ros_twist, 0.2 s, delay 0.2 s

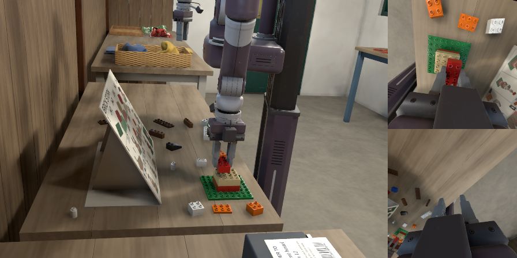R 284 -361 324, 1 0 -100, -33 -94 0, 37. L 45 406 84, 1 0 -100, 96 27 1, 30. Base. Camera 52 1345 525, 8 -93 -35, -99 -11 7

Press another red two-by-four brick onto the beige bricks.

right_twist: {linear: {x: 0.000, y: 0.000, z: 0.000}, angular: {x: 0.00, y: 0.00, z: 0.00}}
right_gripper: {position: 0.037}
left_twist: {linear: {x: 0.001, y: -0.002, z: -0.001}, angular: {x: -0.01, y: 0.01, z: 0.02}}
left_gripper: {position: 0.000}
cmd_vel: {linear: {x: 0.000, y: 0.000}, angular: {z: 0.00}}
